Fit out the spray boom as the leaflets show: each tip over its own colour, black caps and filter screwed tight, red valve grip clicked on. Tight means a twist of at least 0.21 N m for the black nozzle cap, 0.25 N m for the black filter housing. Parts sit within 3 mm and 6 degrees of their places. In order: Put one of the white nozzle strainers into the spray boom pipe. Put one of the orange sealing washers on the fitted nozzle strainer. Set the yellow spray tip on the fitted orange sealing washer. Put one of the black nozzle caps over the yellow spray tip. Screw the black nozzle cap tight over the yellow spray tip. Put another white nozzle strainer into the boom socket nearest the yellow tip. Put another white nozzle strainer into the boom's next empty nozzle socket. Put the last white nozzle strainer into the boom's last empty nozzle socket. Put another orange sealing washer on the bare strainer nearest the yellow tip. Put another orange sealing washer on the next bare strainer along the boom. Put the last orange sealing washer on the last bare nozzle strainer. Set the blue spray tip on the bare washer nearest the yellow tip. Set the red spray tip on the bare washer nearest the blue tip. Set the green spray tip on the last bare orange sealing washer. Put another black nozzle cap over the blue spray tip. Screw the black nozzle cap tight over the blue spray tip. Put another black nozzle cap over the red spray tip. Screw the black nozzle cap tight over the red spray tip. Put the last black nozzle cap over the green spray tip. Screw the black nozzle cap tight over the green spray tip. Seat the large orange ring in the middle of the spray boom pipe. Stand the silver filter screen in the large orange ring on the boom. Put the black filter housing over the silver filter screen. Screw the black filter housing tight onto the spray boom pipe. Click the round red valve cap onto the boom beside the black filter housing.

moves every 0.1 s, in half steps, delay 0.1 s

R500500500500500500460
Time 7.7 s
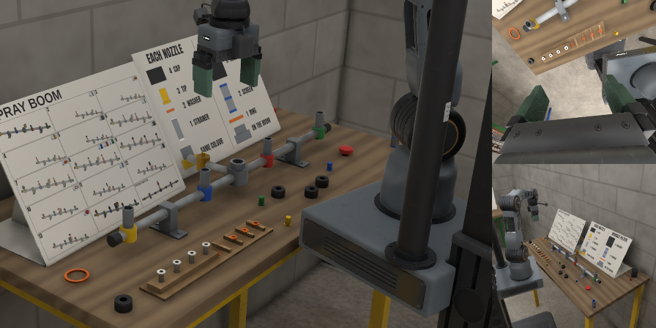C524 R503619592499600500575501566094e586561608

R495514494500498500460
R487536480500496500460
R478560469500494500460
R470578460500492500460
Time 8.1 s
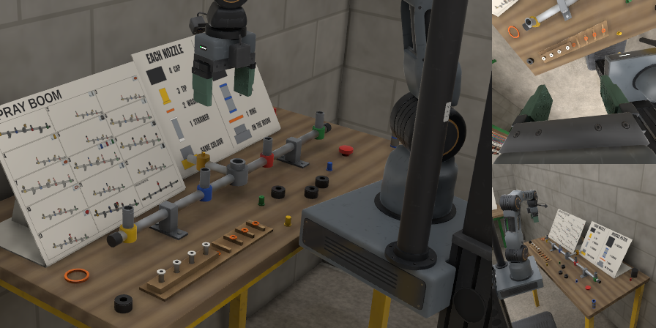C524 R502624589499600500574501567077e584562607

R468588456500490500460
R467592453500490500468
R467592453500490500500
R469588454500490500500
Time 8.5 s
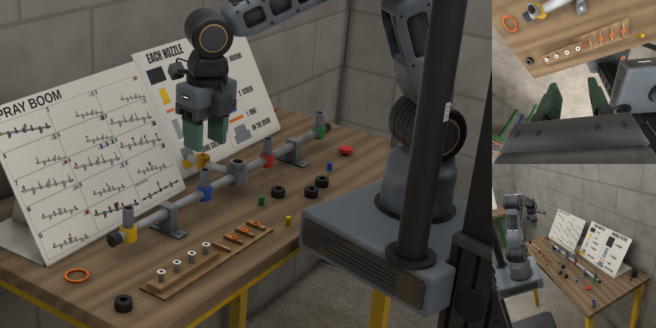C524 R495644580500600500569500572041e573565603

R467590453499490502500
R466590452499490502500
R467590453499492502500
R467590453500492500500
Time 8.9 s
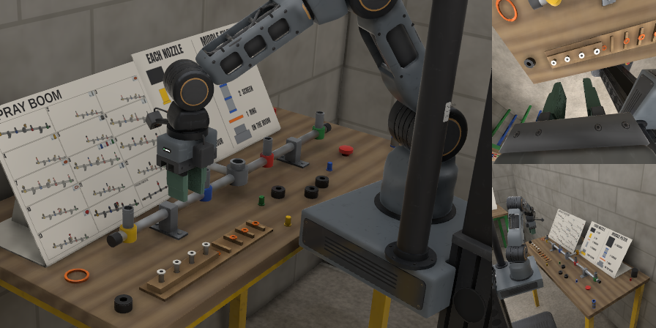C524 R487663570500600500564500577031e559572596

R468590456500490500500
R468590456499488502500
R475580466499492502500
R486568479
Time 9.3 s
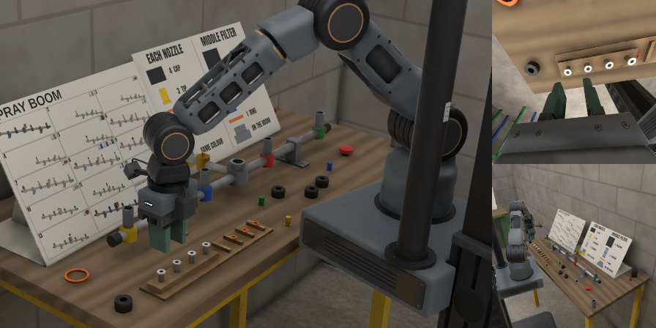C524 R481683560500600500558500581031e546584588

R493544492
R497518498
hold
hold
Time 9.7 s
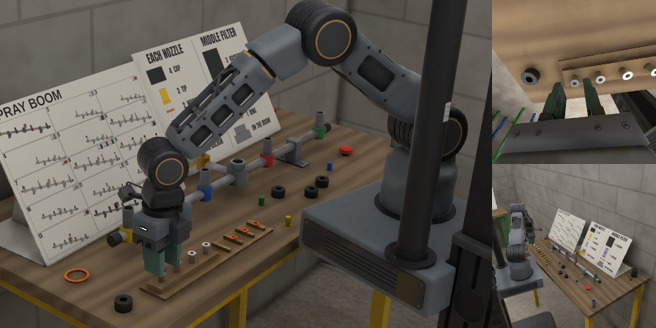C524 R479690558500600500558500582031e541590585

hold
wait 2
R499514504
R498526509
R500520507500498500500
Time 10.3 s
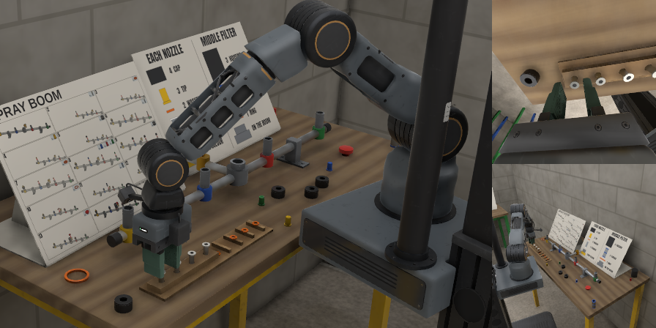C524 R479692559500600500558500582031e541591585

hold
hold
hold
hold
R500500500500500500480
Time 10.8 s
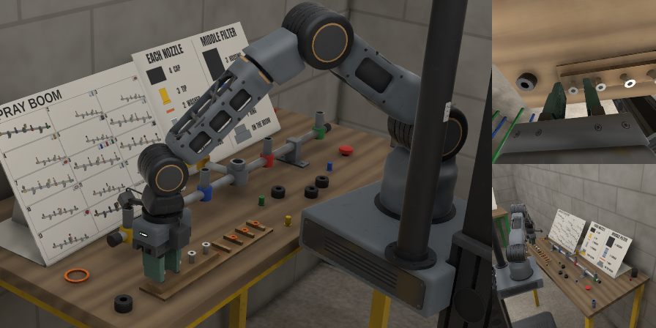C524 R479694559500600500557500582031e540592585

hold
hold
hold
hold
hold
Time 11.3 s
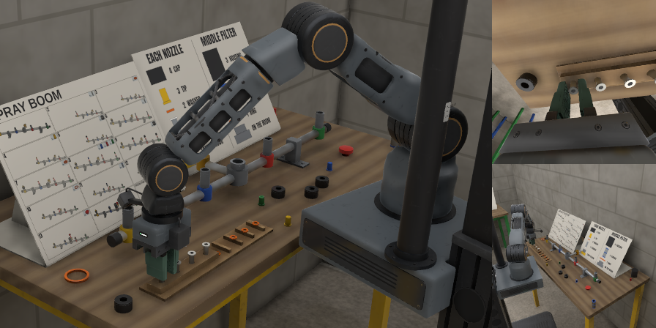C524 R479694559500600500557500582015e540592585

R500500500500500500496
hold
R500500500500500500496
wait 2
R500476500
R499452502
R493436512
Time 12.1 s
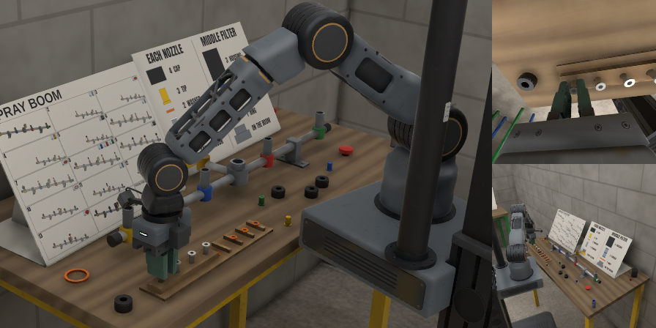C524 R479692559500600500557500582014e541591586

R482432527
R469440549500502500500
R461452566
R455458574
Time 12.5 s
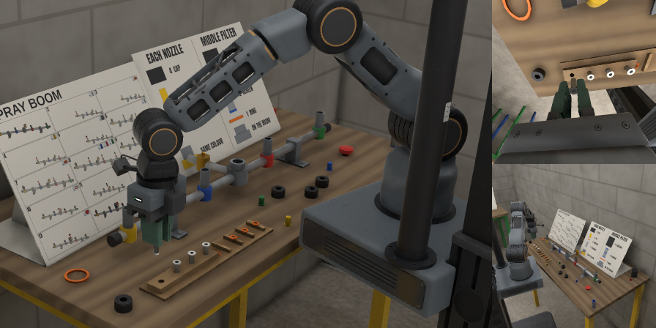C524 R475678565500600500557500582014e544586590

R452458574500502500500
R453458573
R457462570
R468484553
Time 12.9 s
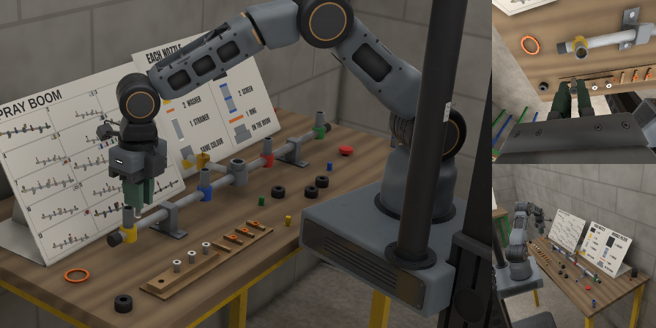C524 R465669581500600500558500581014e541586598

R480508533
R491512516
R496504505500502500500
hold
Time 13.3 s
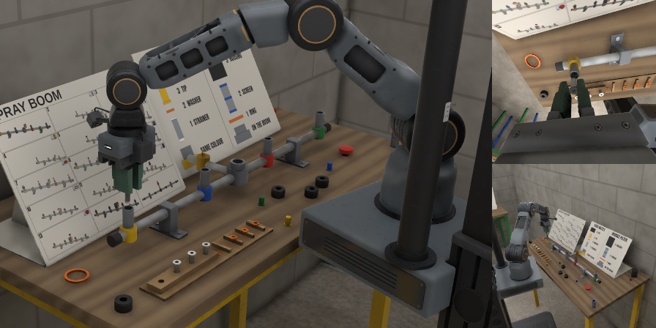C524 R460668589500600500558500581014e539588601

hold
hold
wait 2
R502512501
R503524500
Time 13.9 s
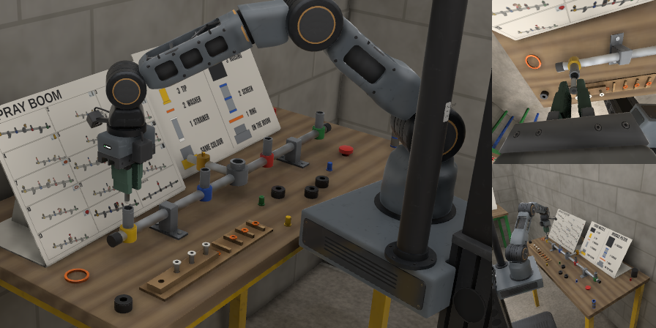C524 R460668589500600500559500581014e538589601

R503532500
R500532500
R500532500
R500532500
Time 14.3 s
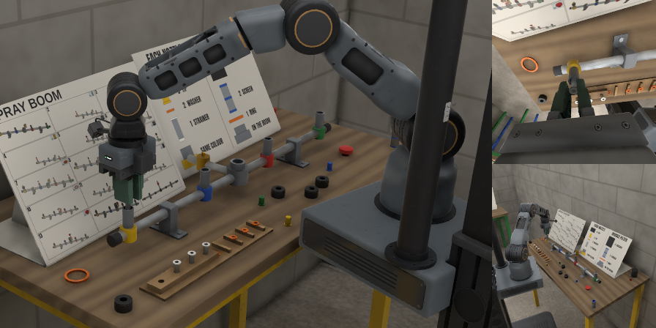C524 R461674589500600500559500581014e537590601

R500518500
R500506500
hold
hold
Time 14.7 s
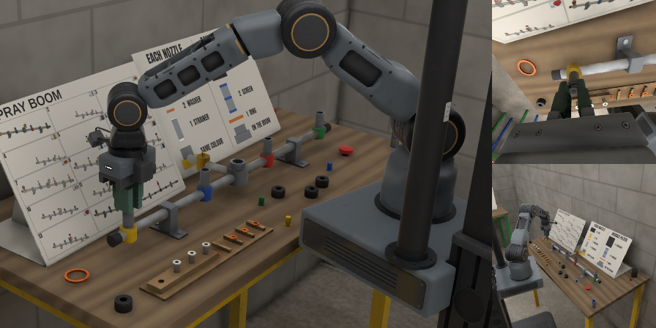C524 R461678589500600500559501581014e536592601

R500504500500500500511
hold
hold
hold
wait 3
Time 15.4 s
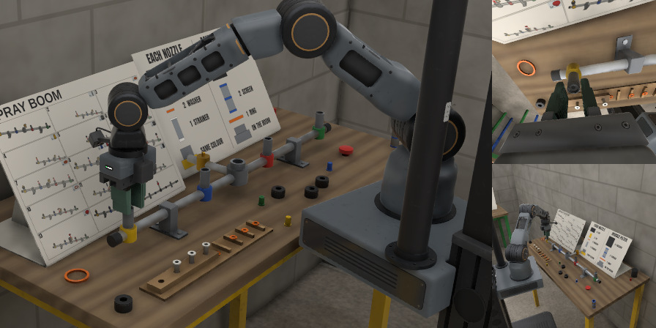C524 R461679589500600500559500581025e536592601

hold
hold
hold
R512478504500500500504
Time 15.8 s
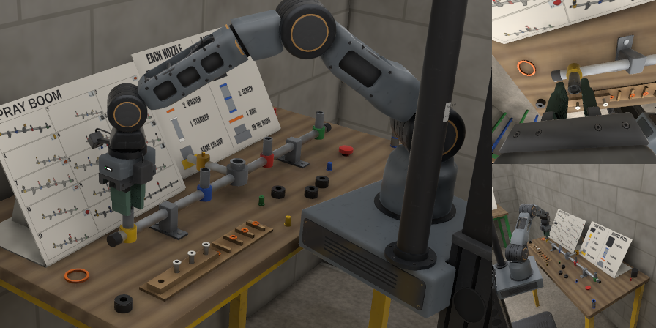C524 R460679589500600500559500581025e536592601

R530462507
R565478513
R593508519
R605522523
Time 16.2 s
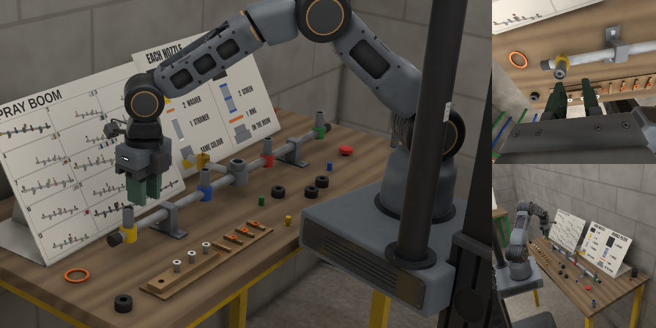C524 R470675591499600500559501581029e542585602

R606524525
R606530525
R606534525
R598544529
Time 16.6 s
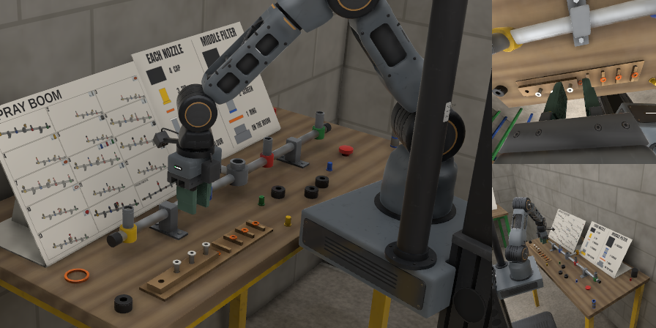C524 R493681596499600500559501581029e554574604

R586554529
R559558521
R532554511
R512534504
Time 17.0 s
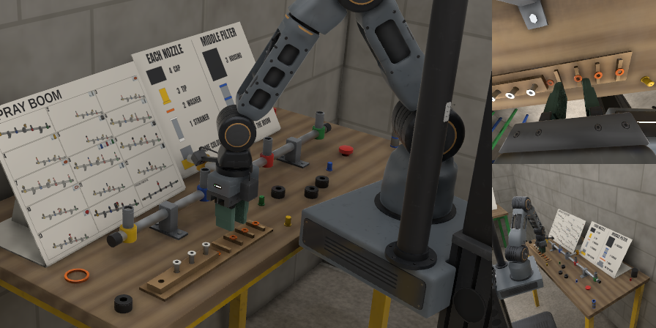C524 R509692602499600500559501581029e557572606

hold
hold
hold
hold
R500500500
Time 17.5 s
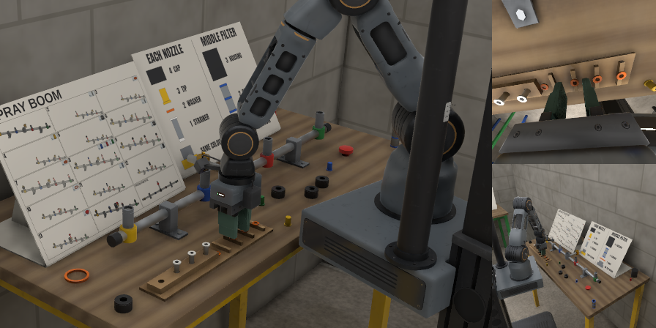C524 R510695602500600500559500581029e555574606

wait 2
R500514503
R501526506
R502520504
hold
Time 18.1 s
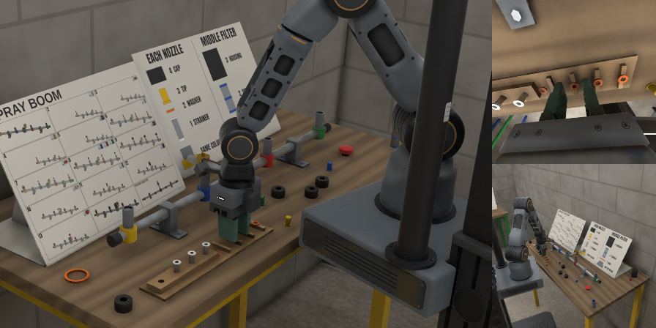C524 R510698602500600500559500581029e552575606

hold
hold
R500500500500500500482
R500500500
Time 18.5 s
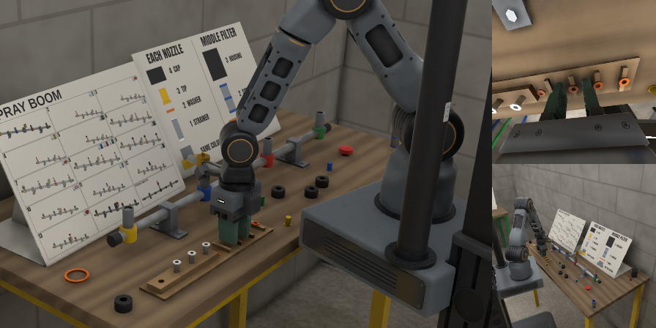C524 R510699603500600500559500581029e552576606

hold
hold
hold
hold
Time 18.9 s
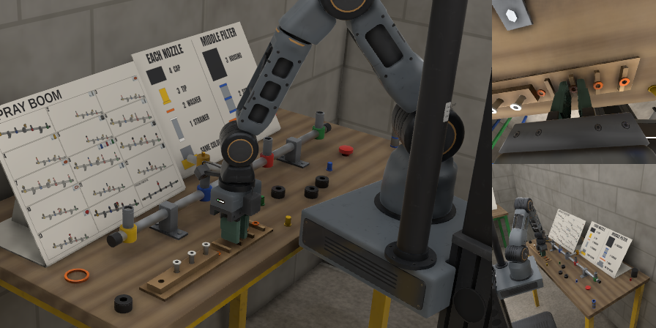C524 R510699603500600500559500581014e552576606

hold
R500500500500500500496
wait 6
R497476500
R493452500
R475436494
R454436488
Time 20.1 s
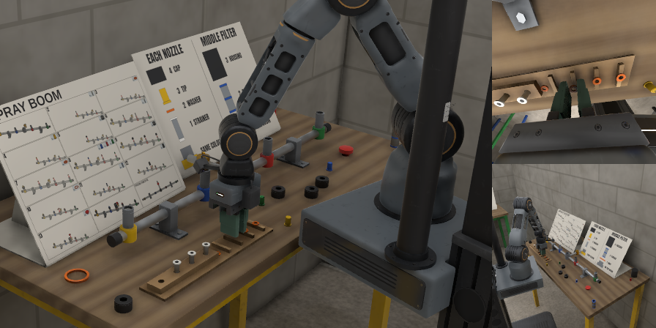C524 R509694602499600500559500581014e555573606

R432448481
R415462477
R409472475
R406472475
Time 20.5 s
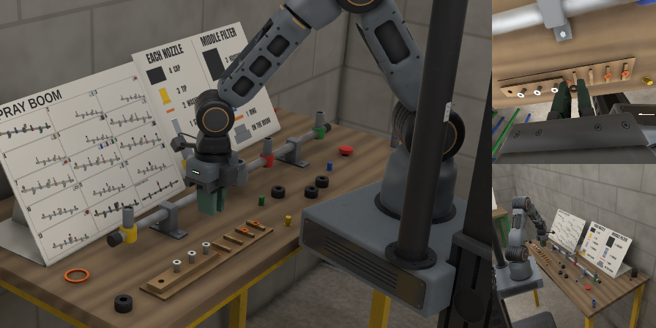C524 R496682599500600500559500581014e556573605

R408472476500500500500
R408472476
R408474476
R412476477
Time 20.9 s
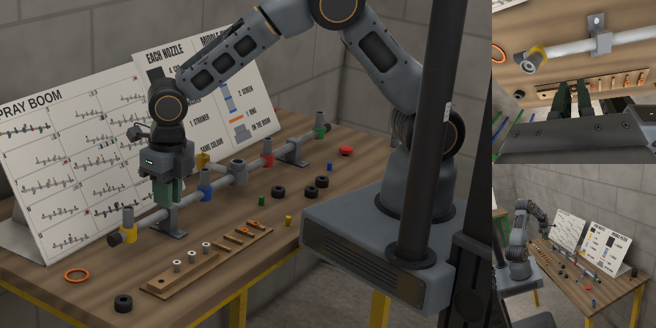C524 R476676593501600500559500581014e546581603

R433494483
R458514489
R481514496
R494504498
